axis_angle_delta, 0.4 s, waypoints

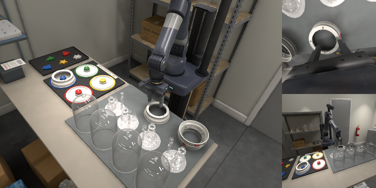R 413 150 81, 0 12 -99, 9 -99 -12, 60. Base. Camera 1031 569 763, -58 -49 -65, -69 72 8

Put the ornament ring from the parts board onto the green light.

position: 0.0 2.6 -1.6; rotation: -0.96 -0.06 0.28 6.9
base: 0.0 0.0 0.0
